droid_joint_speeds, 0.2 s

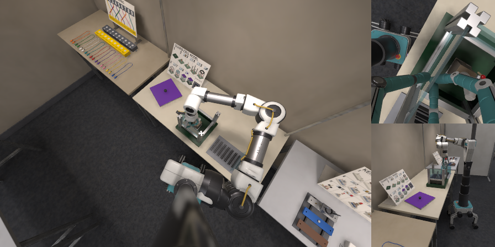R joints 103 7 -102 102 -79 78 -72, 349 125 1093, -2 -1 -100, 96 -28 -1, 6, tips 0 -11 200, 5 5 200, -7 5 199. Torso joints 493. Base. Head 24 69. Camera 29 19 1992, 33 15 -93, 40 -92 0

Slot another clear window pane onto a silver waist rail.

[0.08, 0.02, 0.09, -0.01, 0.10, 0.09, -0.03, 0.94, 0.000, -0.030, -0.003, 0.025, 0.011, -0.002, -0.018, 0.008, 0.000, 0.000, 0.000, 0.000, 0.00, 0.00, 0.00]
